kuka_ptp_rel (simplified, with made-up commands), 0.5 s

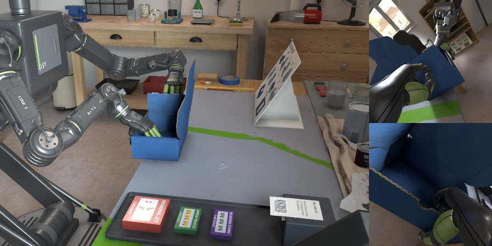R joints 37 23 -67 115 5 -91 68, 434 -37 733, 9 1 -100, 100 2 9, 63, tips 15 9 124, 21 88 125, 4 85 124, -12 80 121, -28 82 110. L joints 33 39 -21 86 100 -82 -67, 474 191 806, 4 -37 -93, -9 92 -37, 0, tips 33 -78 95, 29 -114 120, 6 -40 64, -10 -37 59, -22 -37 55. Torso joints 327. Base. Camera 768 -1213 1324, -15 91 -38, 99 17 0

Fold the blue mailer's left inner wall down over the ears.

R: PTP_REL {A1 0.02, A2 -0.05, A3 -0.02, A4 -0.03, A5 -0.02, A6 -0.04, A7 0.00}
R: GRIP(60.6)
L: PTP_REL {A1 -0.23, A2 -0.01, A3 0.07, A4 0.10, A5 -0.04, A6 0.08, A7 -0.08}
L: GRIP(61.6)
L: SET_thumb({thumb_x -11.5, thumb_y 72.7, thumb_z 31.6})
L: SET_index({index_x -5.0, index_y 9.6, index_z 5.0})
L: SET_middle({middle_x -1.4, middle_y -41.3, middle_z 57.3})
L: SET_ring({ring_x -1.8, ring_y -27.0, ring_z 54.3})
L: SET_little({little_x -0.2, little_y -9.6, little_z 39.9})
